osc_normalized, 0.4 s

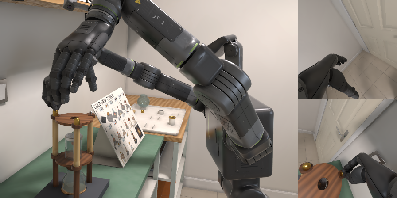R 661 67 319, 5 2 -100, 89 46 5, 0, tips 15 43 123, 24 50 126, 7 51 124, -10 41 61, -22 40 55. L 519 481 468, 0 0 -100, -47 -88 0, 96, tips 15 12 123, 21 -106 124, 4 -106 125, -13 -107 122, -28 -104 102. Base. Camera 407 1069 597, -5 -97 -23, -100 4 6

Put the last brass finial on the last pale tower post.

[0.002, 0.002, 0.057, -0.002, 0.006, -0.001, 1.00, 0.001, 0.015, -0.002, -0.003, -0.010, 0.000, 0.000, 0.000, 0.000, 0.000, 0.000, 0.000, 0.000, 0.000, 0.000, 0.002, 0.003, -0.002, 0.000, 0.000, 0.000, -1.00, 0.000, 0.000, 0.000, 0.000, 0.000, 0.000, 0.000, 0.000, 0.000, 0.000, 0.000, 0.000, 0.000, 0.000, 0.000, 0.000, 0.000, 0.000]
